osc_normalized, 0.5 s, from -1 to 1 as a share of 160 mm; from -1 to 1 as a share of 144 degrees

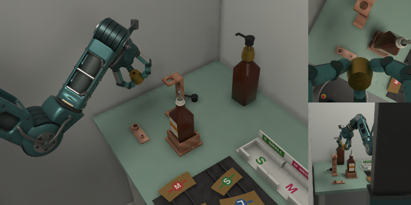R 492 214 289, 30 16 -94, 14 -98 -12, 31, tips 0 -24 152, 21 12 152, -21 12 152. Base. Camera 333 -522 872, 19 71 -68, 93 -36 -11

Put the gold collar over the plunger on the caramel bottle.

[0.274, -0.151, -0.002, -0.040, 0.028, 0.066, 0.78, 0.000, 0.000, 0.000, 0.000, 0.000, 0.000, 0.000, 0.000, 0.000, 0.000, 0.000, 0.000]
